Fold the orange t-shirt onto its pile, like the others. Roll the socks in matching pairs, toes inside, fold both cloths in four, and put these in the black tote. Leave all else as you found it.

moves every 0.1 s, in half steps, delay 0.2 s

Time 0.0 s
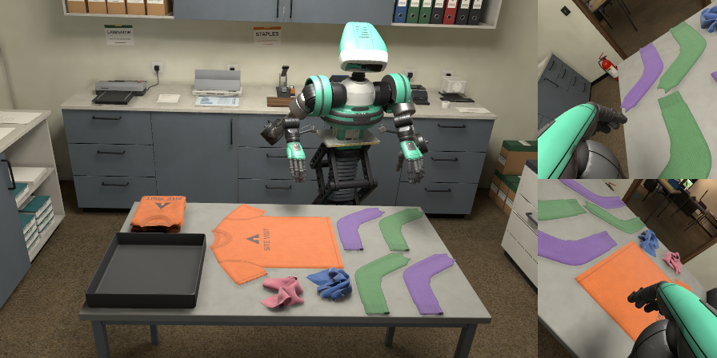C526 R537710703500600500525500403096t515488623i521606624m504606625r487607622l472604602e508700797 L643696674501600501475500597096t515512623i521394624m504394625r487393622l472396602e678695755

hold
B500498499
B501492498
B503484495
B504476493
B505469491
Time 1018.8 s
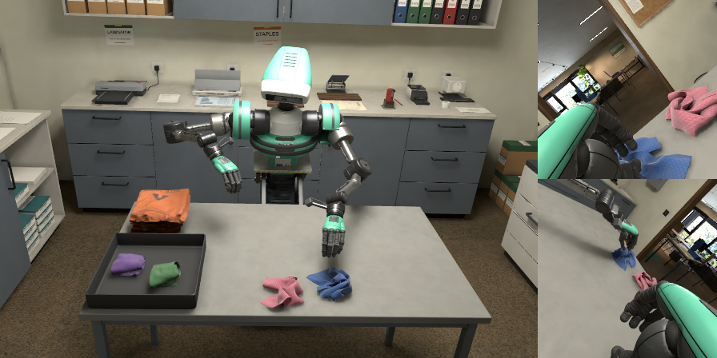C526 R468708658515598485568479430031t515524624i521570625m504570625r487571622l472572610e395683747 L553732579490586450516551584008t516465624i521442625m504442625r488441622l472439609e598706700

L481536481491504501500i500499501
L486534485492502502500i500499500
L492530491492502502500
L497526495494502501500
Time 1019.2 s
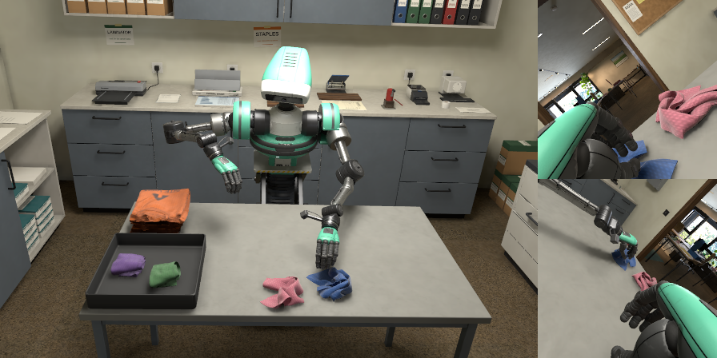C526 R468708658515598485568479430031t515524624i521570625m504570625r487571622l472572610e395683747 L549739575488583445518556581009t515465624i521442626m504441625r488441622l472439609e591707699

L499522498
L501518502
L501516502
L500516500
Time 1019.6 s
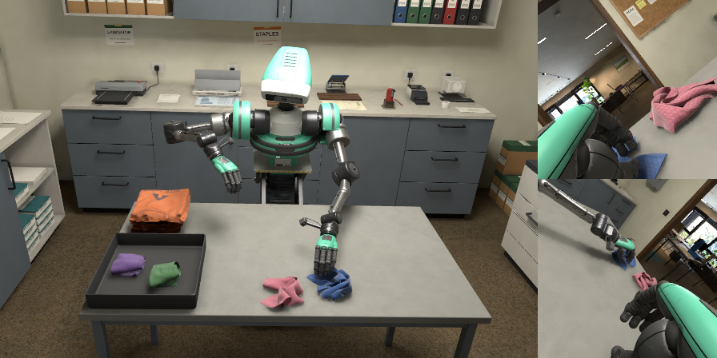C526 R468708658515598485568479430031t515524624i521570625m504570625r487571622l472572610e395683747 L548744574487581443518559579009t515465624i521441625m504441625r488441622l472439609e587708699

L500510500
L500506500
hold
Lt500502501
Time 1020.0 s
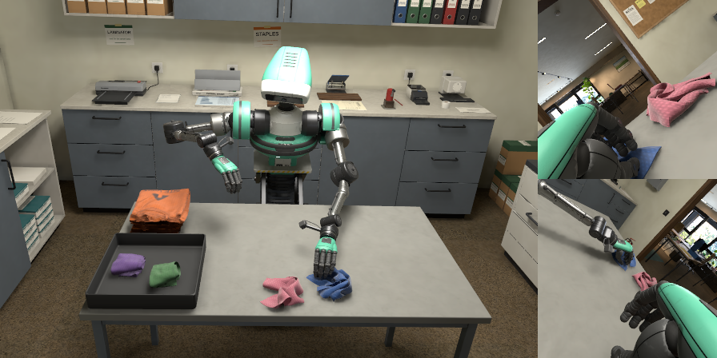C526 R468708658515598485568479430031t515524624i521570625m504570625r487571622l472572610e395683747 L548747574487581443518559579007t515463624i521441625m504441625r488441622l472439609e585709699

hold
Lt501503501
L499502503t501504501
L497502514500502500500t501505501
L493500528500504500500
L488502542500504500500t500506502
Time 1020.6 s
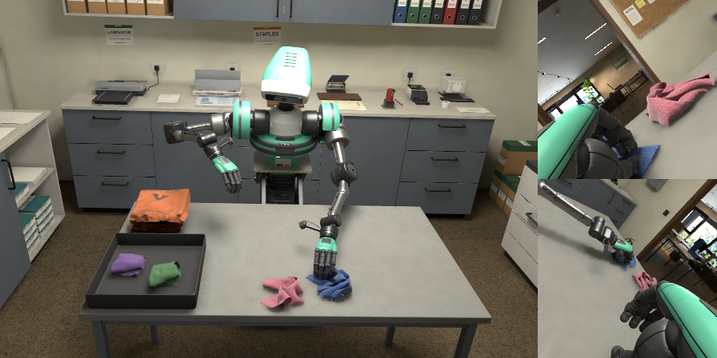C526 R468708658515598485568479430031t515524624i521570625m504570625r487571622l472572610e395683747 L548747574487581443518559579006t515462624i521441625m504441625r488441622l472439609e585709699

L484502554502506499500
L483502560503508501500m500501500e547528535
L483502560503508501500t500506501e544522534
L481504561502508499500
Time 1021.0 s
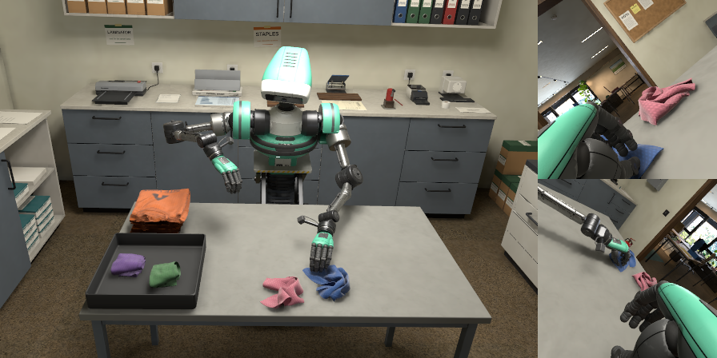C526 R468708658515598485568479430031t515524624i521570625m504570625r487571622l472572610e395683747 L545747584485581444522558578007t515464624i521441625m504441625r488441622l472439609e592716705

L481504561502508499500
L481504561503508501500t500505501
L481504561503510501500
L483504560502510499500
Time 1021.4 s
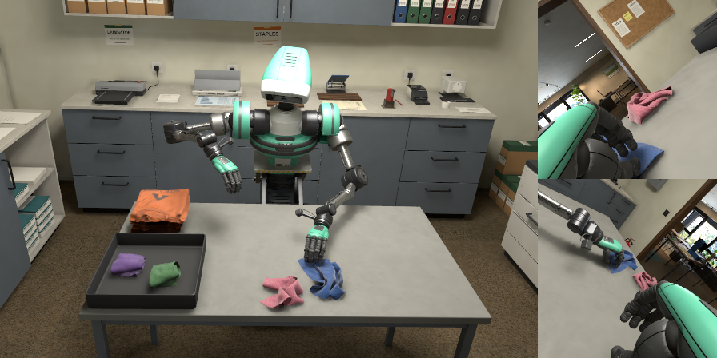C526 R468708658515598485568479430031t515524624i521570625m504570625r487571622l472572610e395683747 L541747598481582445526558577008t515465624i521441625m504442625r488441622l472439609e602722714

L483504560502510499500
L481504561504510500500
L481504561504510500500t500506501
L481504561502512499500
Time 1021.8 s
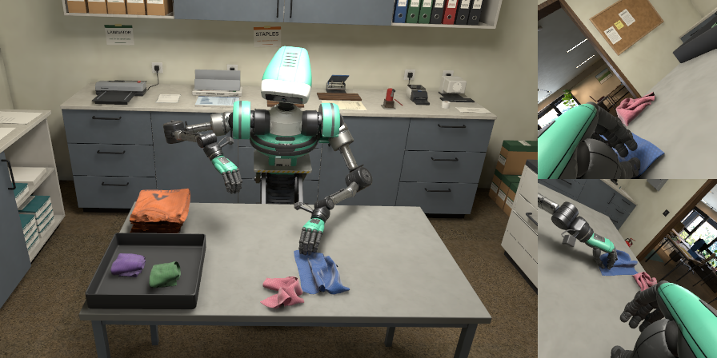C526 R468708658515598485568479430031t515524624i521570625m504570625r487571622l472572610e395683747 L537747609479582447531557576008t515465624i521441625m504442625r488441622l472439609e607724719

L481504561502512499500e531498523
L481504561503510498500
L484504559504510500500
L487504548504508500500t500505502
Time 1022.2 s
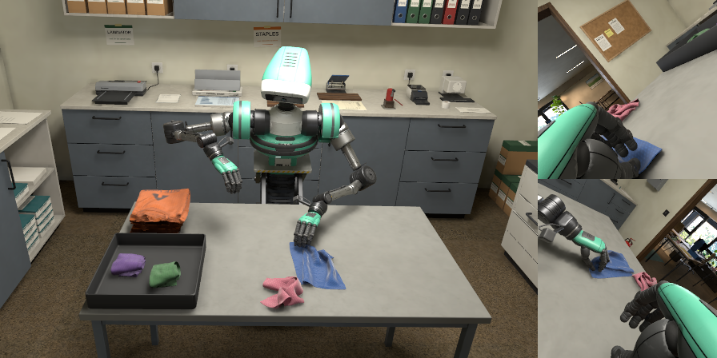C526 R468708658515598485568479430031t515524624i521570625m504570625r487571622l472572610e395683747 L533747623475583450538556574009t515465624i521441625m504442625r488441622l472439609e614725726

L490504534502506499500
L493504519
Lt500505501
hold
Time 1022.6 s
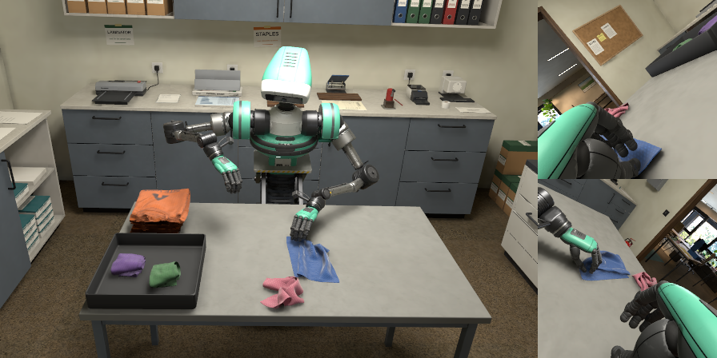C526 R468708658515598485568479430031t515524624i521570625m504570625r487571622l472572610e395683747 L531747630473583452541555573008t515465625i521441625m504442625r488441622l472439609e616725728

hold
R507502484500504500500 L500504507502502499500
R515506467500508500500 L499504517
R525510449500512500500 L499504524504502500500
R532512438500514500500 L499504529504502500500
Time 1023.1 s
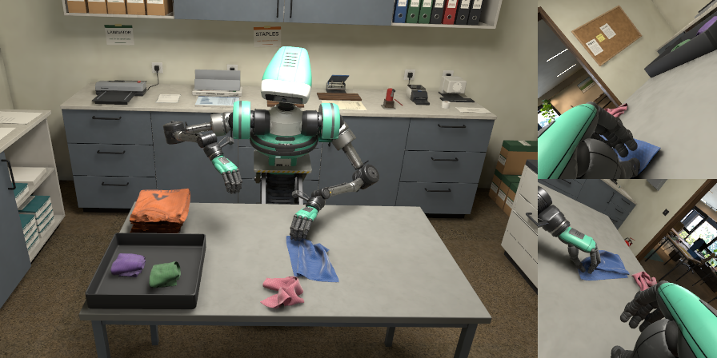C526 R469708656514598485567479429031t515524624i521570625m504570625r487571622l472572610e397690743 L531747632473584453542555572008t514465625i521441625m504442625r488441622l472439609e617725729

R537512435500516500500 L499504529503502498500t501506501
R541512437498518501500 L497504530503502498500
R543514441498518501500 L497504530503502498500
R543516443498516501500 L499504529505504497500
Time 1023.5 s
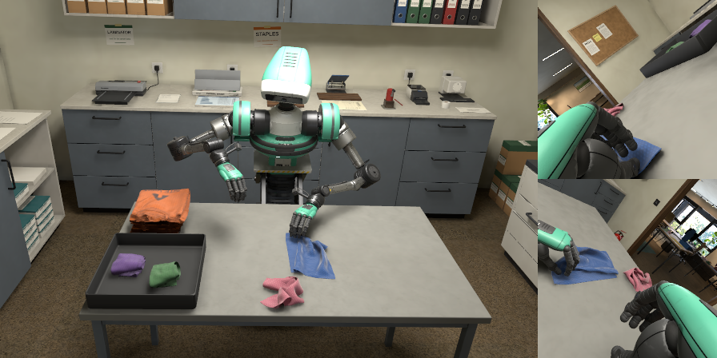C526 R476711643513598484559480422031t515524624i521570625m504570625r487571622l472572610e407701728 L530747637473585455544553573008t515465624i521441625m504442625r488441622l472439609e619725732

R544516445500516500500 L499504529
R545516447499516498500 L498504527503502498500
R547518450497516499500 L500504526503502498500
R549520454498516501500 L499504524503504498500
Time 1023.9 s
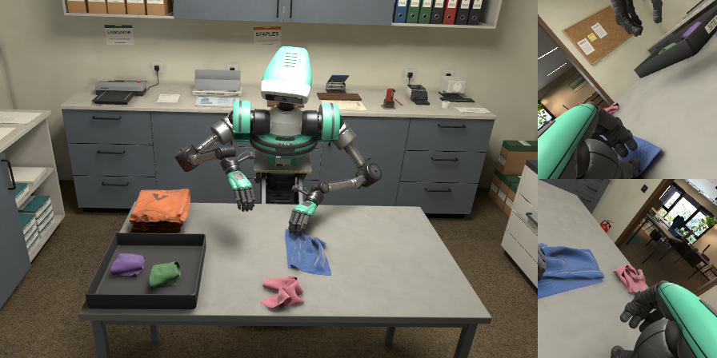C526 R485714630510598483549480415031t515524624i521570625m504570625r487571622l472572610e418706716 L530747643474586457546551573008t515465624i521441625m504442625r488441622l472439609e621724734

R552520454500516500500 L499504524504504500500
R554520455500516500500 L499504524506504499500
R555522457498516501500 L499504524
R557524458497516499500 L500504523503504498500
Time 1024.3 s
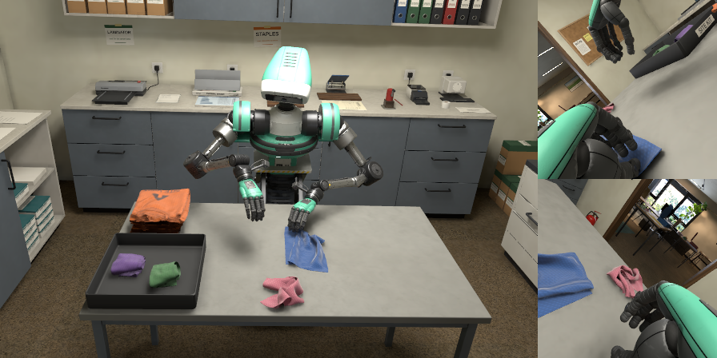C526 R494718621509598482540480411031t515524624i521570625m504570625r487571622l472572610e427708709 L530747648473587459548549573008t515465624i521441625m504442625r488441622l472439609e623723735

R558524460497516499500 L499504522503504498500
R561524462500516500500 L499504522503504498500
R565524465500516500500 L498504520503502498500
R563526469499516498500 L498504520503502498500
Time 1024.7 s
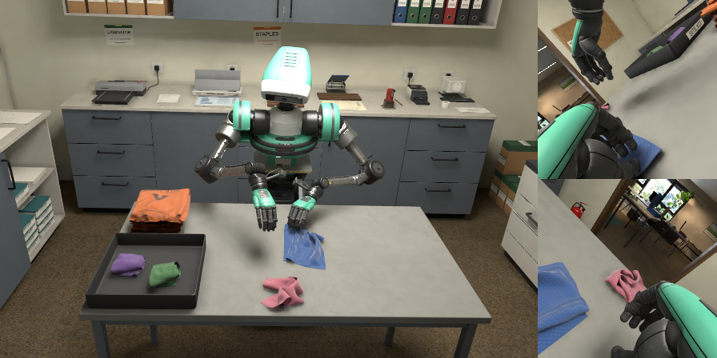C526 R506723612506598480529479407031t515524624i521570625m504570625r487571622l472572610e440709702 L530747652474589462550547573008t515465624i521441625m504442625r488441622l472439609e625722736

R551522476497512499500 L498504515503502498500
R534516484498508501500 L498504513
R518508491500504500500 L500504507502502499500e506492499
hold
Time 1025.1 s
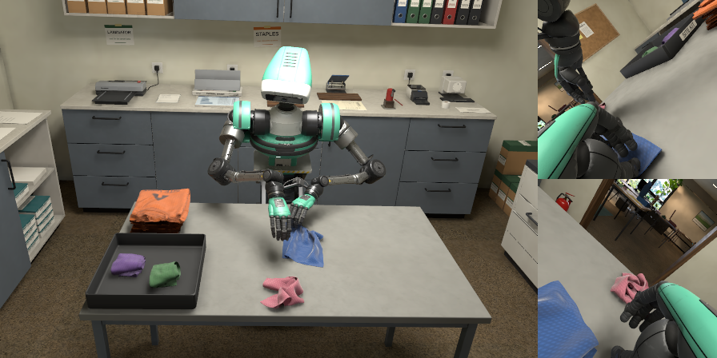C526 R520728604504598480519479404031t515524624i521570625m504570625r487571622l472572610e456708696 L529747656474590464552544573008t515465624i521441625m504442625r488441622l472439609e626722737

hold
hold
hold
hold
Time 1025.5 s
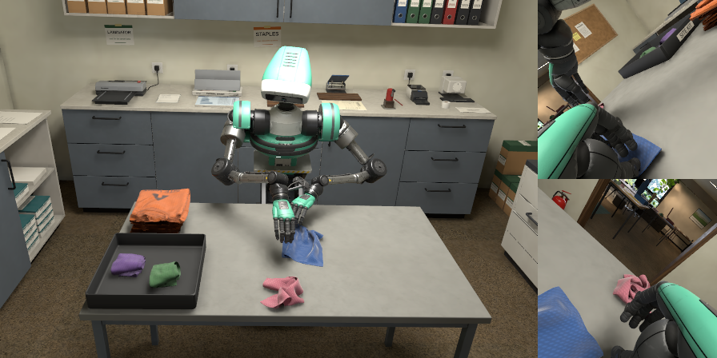C526 R521728604504598480518479404031t515524624i521570625m504570625r487571622l472572610e457708696 L529747657474590464553544573008t515465624i521441625m504442625r488441622l472439609e627721737

R499500498
hold
Lt500505502
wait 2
R494514501500504500500
R489528502497506499500 Lt500506501
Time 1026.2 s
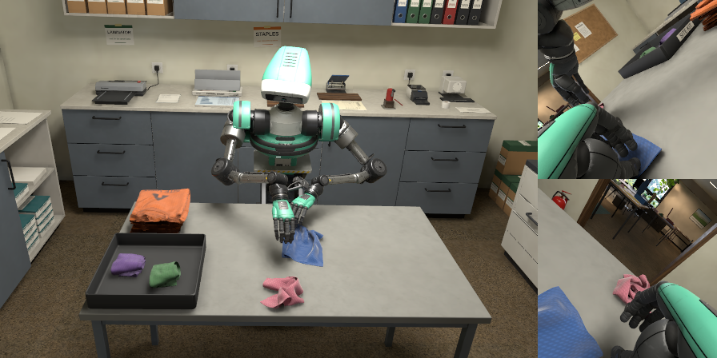C526 R521728604504598480518479404031t515524624i521570625m504570625r487571622l472572610e457708696 L529747657474590464553544573008t515464625i521441625m504442625r488441622l472439609e627721737

R486542504497508499500
R487546506497510499500
R491544505496510500500
R495536503496510500500e496514509 Lt500506501
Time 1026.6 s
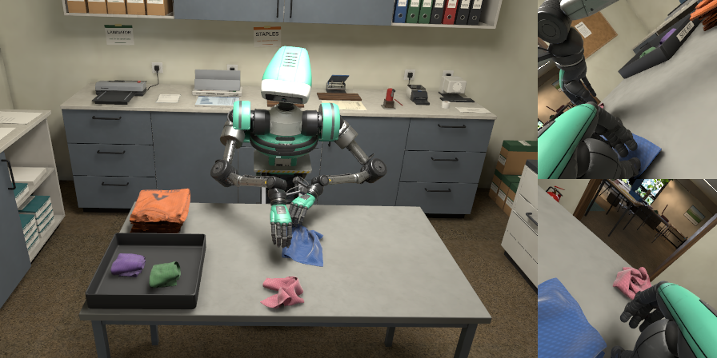C526 R519735604503598478513478403031t515524624i521570625m504570625r487571622l472572610e456711698 L529747657474590464553544573008t515464625i521441625m504442625r488441622l472439609e627721737

R499528503
R506522501
R510518501
R509516499
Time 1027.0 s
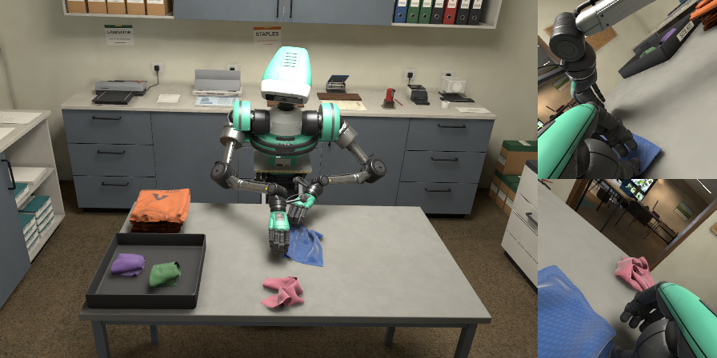C526 R518742605502597476507476403031t515524624i521570625m504570625r487571622l472572610e455714700 L529747657474590464553544573008t515465625i521441625m504442625r488441622l472439609e627721737

R504514500 Lt500506501
R503512501
hold
R500506500
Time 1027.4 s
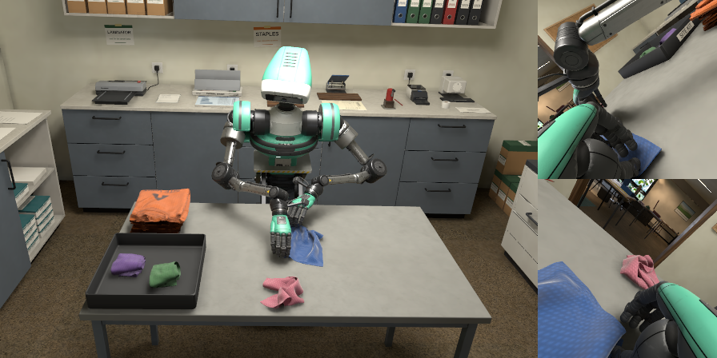C526 R519746605502597476507476403030t514525624i521570625m504570625r487571622l472572610e457715701 L529747657474590464553544573008t515465624i521441625m504442625r488441622l472439609e627721737

Lt500506501
Rt501498501
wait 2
R489506502t502497501 Lm500499500
R476506507500498500500 L499502498502498499500t500507501i500499500r500499500l500499500
R463504513500494500500 L499502498503494498500
R457504517500492500500t499495501 L499502498503494498500t499508501i500499500m500498500
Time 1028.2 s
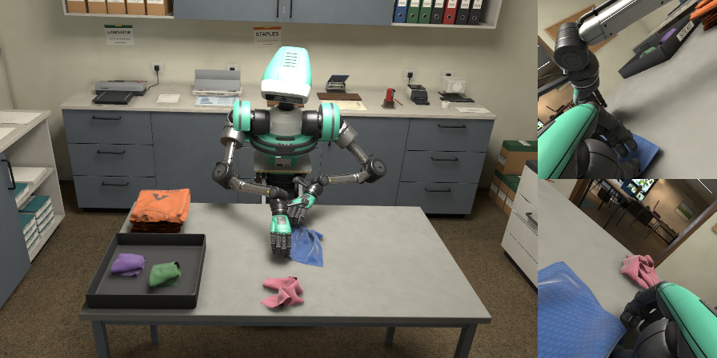C526 R519746605502597476508476403029t516526624i521570625m504570625r487571622l472572610e456716701 L529747657474590464553544573008t515465624i521441625m504442625r488441622l472439609e627721737

R453504519500492500500t498495501 L499504498503494498500i500499500m500499500r500499500
R454504521500494500500 L499504498503494498500t499507501i500499500m500498500r500499500l500499500
R454506524501494502500t497495500 L499504498503494498500i500499500m500499500
R455506525501492502500e448498522 L499504498505494497500t500507501i500498500m500499500r500499500l500498500
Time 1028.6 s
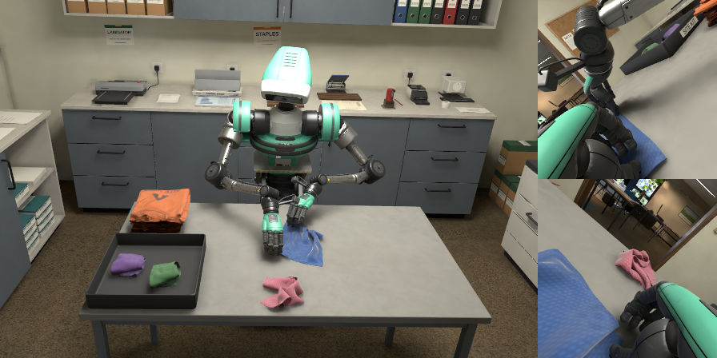C526 R511746608503597475512475404030t517525625i521570625m504570625r487571622l472572610e447717705 L529747656477591465550542575012t515467624i521440625m504440625r488440622l472438609e625722736

R457506526500492500500e447496525 L499504498505494497500i500499500l500499500
R459506530500492500500t498496500 L499504498503494498500t500507501i500499500m500499500r500498500l500499500
R462504533503492501500 L499504498503494498500i500499500r500499500
R463504535503492501500 L499504498503494498500t500507501m500498500r500498500l500499500
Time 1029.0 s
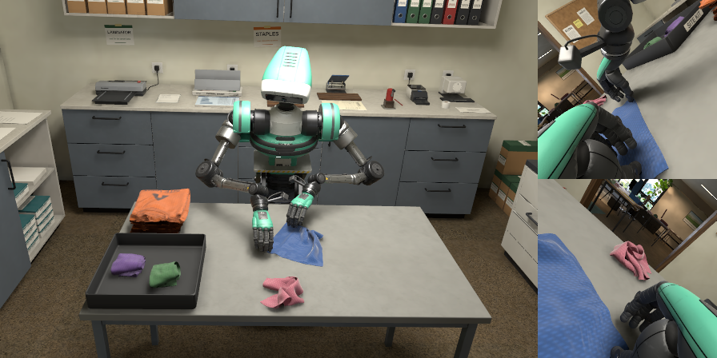C526 R502746614505597475517475405031t515524624i521570625m504570625r487571622l472572610e437717710 L529747656480592466548539579015t515469624i521439625m504439625r487438622l472436609e623723735

R464504536500492500500 L499504498503494498500i500499500r500499500l500499500
R466504537500492500500t499497501 L499504498503494498500i500499500r500499500l500498500
R470504539501494502500 L499504498505494497500i500499500m500499500
R473504540501494502500 L501504497505494497500t501506501i500498500m500499500r500499500
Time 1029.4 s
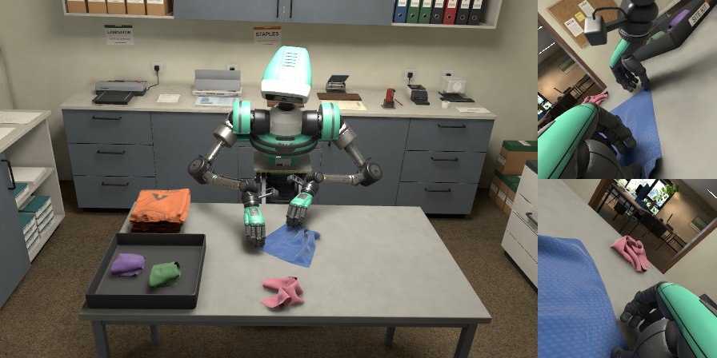C526 R495746621506597476522475406032t515523624i521570625m504570625r487571622l472572610e427717716 L529746656482593467545537581018t515471624i521438625m504437625r487436622l472435609e621724734

R474504542502492499500 L501504497504494500500
R475504543502492499500 L499504498504494500500t500507501m500499500r500498500l500499500
R477504547500492500500 L499504498503494498500m500499500
R480504548500492500500 L499504498503494498500i500499500m500498500l500498500
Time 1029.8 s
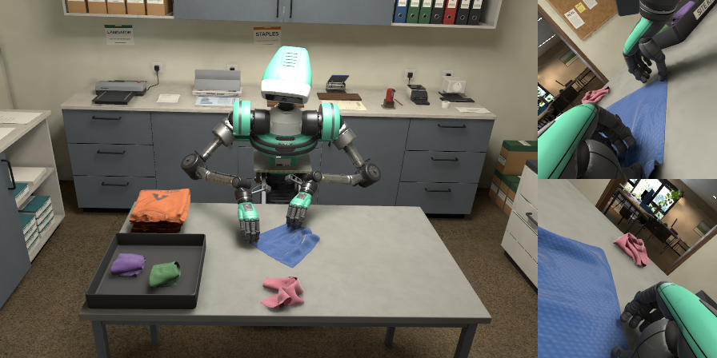C526 R488746631507597477528476407031t514524624i521570625m504570625r487571622l472572610e416714725 L529746655485594470541534585021t515472624i521436625m504436625r487435622l472434609e619725733

R484504547501492502500t500497501 L500504500503494498500m500499500
R489504547501492502500 L499504498503494498500t500506501i500498500m500499500r500499500
R492504547502492499500 L499504498503494498500t500506501i500499500
R493504549502492499500t500496500e469472530 L499504498503494498500t500506501i500499500m500499500r500499500l500499500
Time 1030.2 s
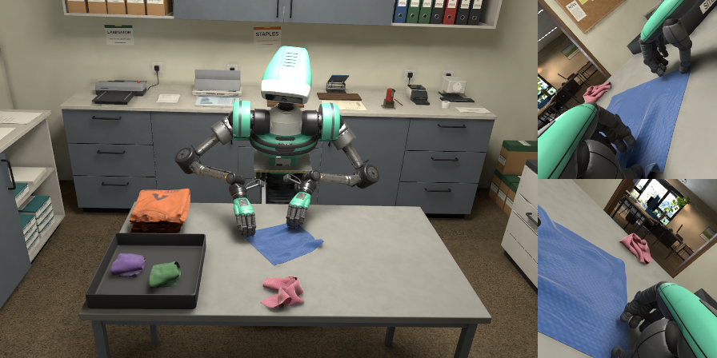C526 R485746640508597477533475409031t514524625i521570625m504570625r487571622l472572610e409710732 L529746655487595471538532587024t515473624i521435625m504434625r487434622l472432609e617726731

R494504551500494500500e471470529 L499506498503494498500m500499500r500499500
R497504549500494500500 L499506498504494500500t500506501i500499500m500499500
R498504539503494501500t501496500 L502506499
R498504527 L502506499502498499500
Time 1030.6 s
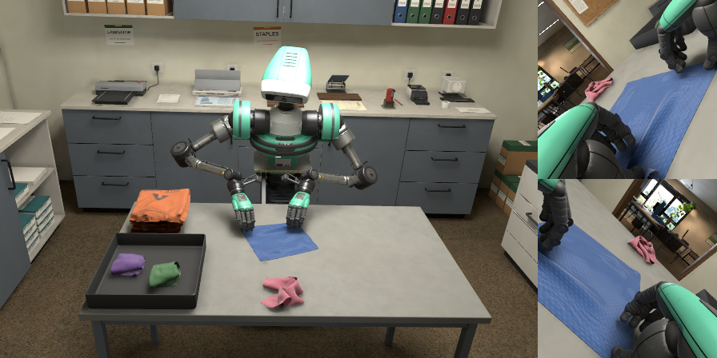C526 R484746649509597477537475410031t514524624i521570625m504570625r487571622l472572610e405706737 L529746654489596472535530589026t515475625i521434625m504434625r487433622l472431609e615727730

R498504515500498500500 L500506500502498499500t501504500
R499504506500498500500t500496501
hold
Lt500504501
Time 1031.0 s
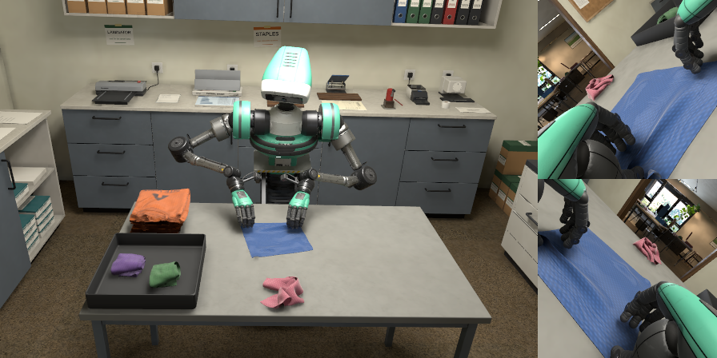C526 R483746656510597477539475411031t516524624i521570625m504570625r487571622l472572610e402702741 L529746654490596474533528590027t515475625i521433625m504433625r487433622l472431609e614727730

L500504500t500503501
R500502500503500501500 L500498500503500498500
R499498498504500502500 L500492500505500497500
R499494498507500503500 L499484498506500499500
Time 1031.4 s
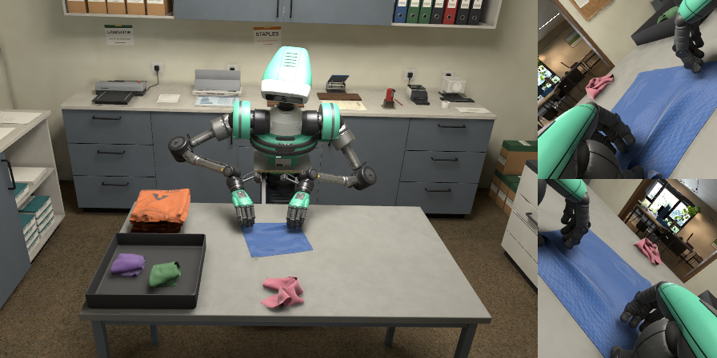C526 R483746656510597478540476412031t515524624i521570625m504570625r487571622l472572610e402702741 L529746654490596474533528590027t515475625i521433625m504433625r487433622l472431609e614727730

R499492498509500504500t499497500 L499480498508500498500t500498499m500499500r500499500l500499500
R500490500512502504500t500501500 L500484500513500494500t500497499
R500492500514502508500t500503500 L501492502517498494500i500499500m500499500r500499500l500498500
R497494499517502508500 L501496506520498495500
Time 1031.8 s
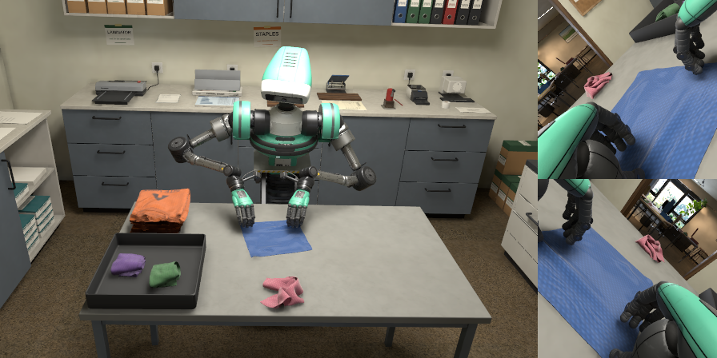C526 R483745655508598483540481410035t515520625i521570625m504570625r487571622l472572610e402702739 L529744654492597479533523592029t515477625i521433625m504433625r487432622l472431609e613726727

R494494501520502509500 L503498512522498494500t500501500i500498500m500499500r500499500
R492494502520502509500 L505498516523498491500
R495494503521502508500 L503500517523498491500m500498500r500498500l500499500
R495496503521502508500 L503498512524498493500i500499500m500499500
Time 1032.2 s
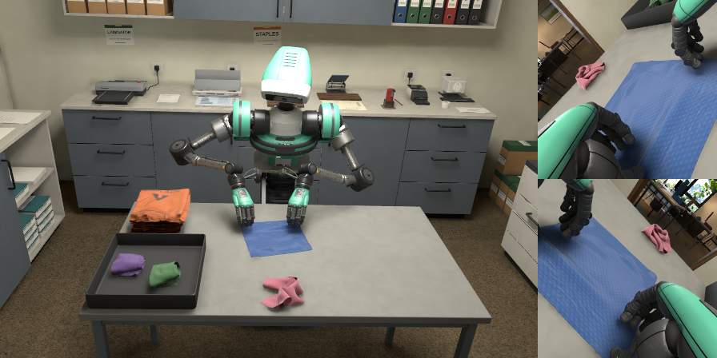C526 R482744656502600495539494408032t515523625i521570625m504570625r487571622l472572610e405703734 L530743656497600493532508594028t515475624i521432625m504432625r487431622l472429609e610725722

R496498500520502509500 L504500510524498493500
R499502498517502508500 L500502504519498493500
R501504497513500506500 L498506501516500495500
R501508497512500504500 L499512498514500496500
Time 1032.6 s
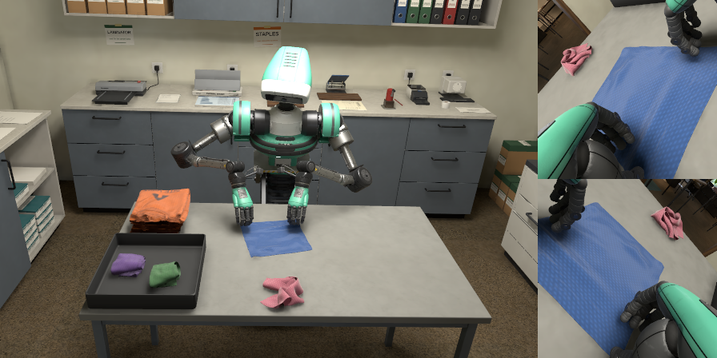C526 R481743657496599510538511408032t515523625i521570625m504570625r487571622l472572610e408704728 L531743660503599510531490595031t515476624i521430625m504430625r487429622l472428609e606723718

R501512497510500505500 L501516497511500495500
R502514499508500505500 L501516497508500498500
R502510499507500503500 L499512498506500499500e499494494
L499506498
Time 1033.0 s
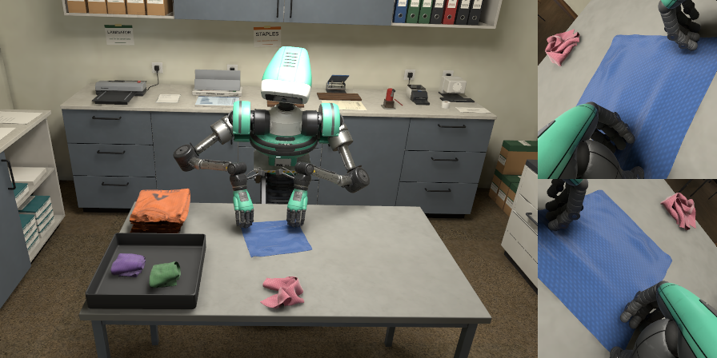C526 R481745657492598520537521410032t515523625i521570625m504570625r487571622l472572610e411706724 L531745660507598520530479593031t515476624i521430625m504430625r487429622l472428609e602723715

hold
hold
R500498500 L500496504
R499498498 L501492509
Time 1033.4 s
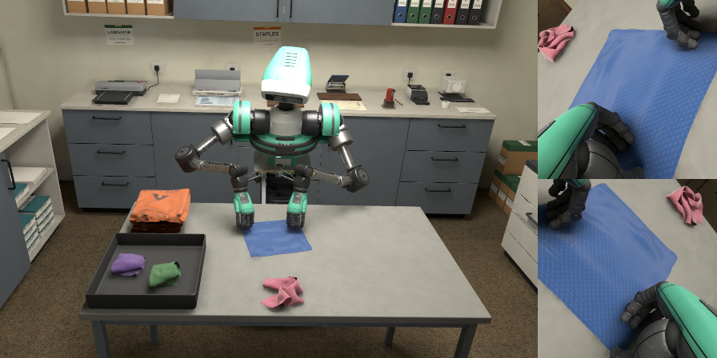C526 R481746657491597523537524410032t515523625i521570625m504570625r487571622l472572610e413706723 L531747659507597523530476592031t515476624i521430625m504430625r487429622l472428609e602722714

R499496498 L500490512
R499496498 L499490514
R499498498 L498494520
R498500497 L496500521
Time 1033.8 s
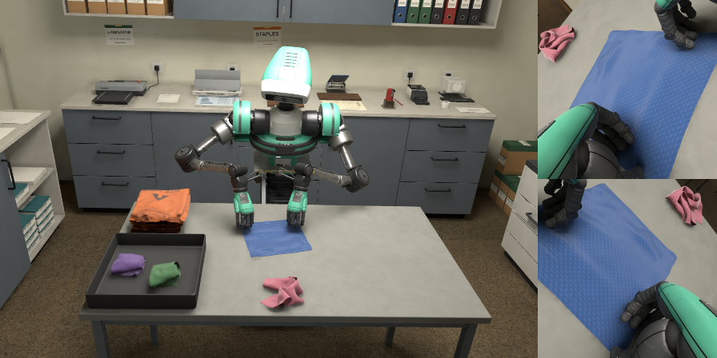C526 R481746657491597523537524410032t515523625i521570625m504570625r487571622l472572610e413706723 L531745661507597523530476592031t515476624i521430625m504430625r487429622l472428609e602722714

R499502498 L497506518
R500502500 L497508514
R500504500 L500508507
R500504500 L499508503
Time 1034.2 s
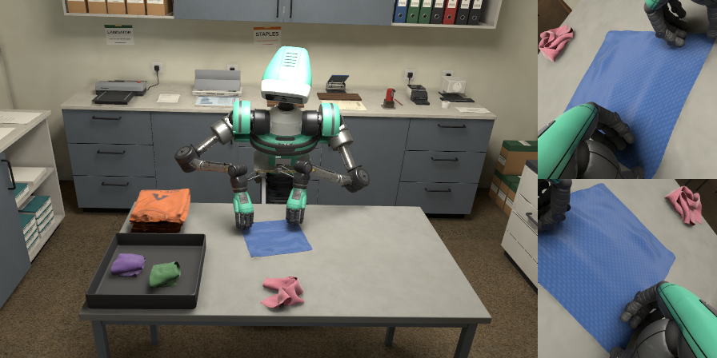C526 R480746656491597523537524410032t515523625i521570625m504570625r487571622l472572610e413706723 L530745665507597523530476592031t515476624i521430625m504430625r487429622l472428609e603723716

R500504500 L500506500
L500506500
hold
L500504500
